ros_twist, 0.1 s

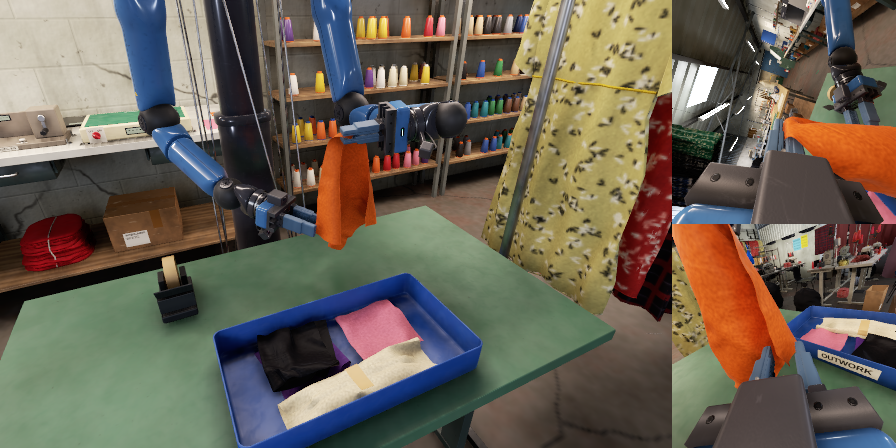R 446 18 148, 73 66 -17, 67 -74 0, 31. L 457 92 343, -17 -98 -7, -12 9 -99, 6. Base. Camera 1112 -232 548, -79 36 -49, 42 91 -1

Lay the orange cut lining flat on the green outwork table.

right_twist: {linear: {x: 0.020, y: 0.022, z: -0.006}, angular: {x: 0.00, y: 0.00, z: 0.00}}
right_gripper: {position: 0.031}
left_twist: {linear: {x: 0.000, y: 0.000, z: 0.000}, angular: {x: 0.00, y: 0.00, z: 0.00}}
left_gripper: {position: 0.005}
cmd_vel: {linear: {x: 0.000, y: 0.000}, angular: {z: 0.00}}
